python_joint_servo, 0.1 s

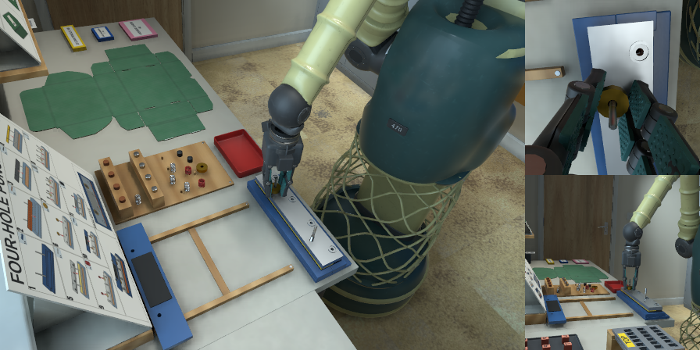R joints 158 -15 8 123 18 -35 124, 592 -90 72, -1 0 -100, -80 60 1, 25. Torso joints 442. Base. Camera 1132 301 756, -55 -45 -70, -70 71 11
arm.servo_j([2.752, -0.253, 0.133, 2.139, 0.319, -0.610, 2.168])
arm.gripper.move(0.025)
torso.move(0.442)
base.move(0.000, 0.000, 0.000)

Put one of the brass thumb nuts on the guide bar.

arm.servo_j([2.753, -0.258, 0.127, 2.137, 0.338, -0.615, 2.555])
arm.gripper.move(0.016)
torso.move(0.441)
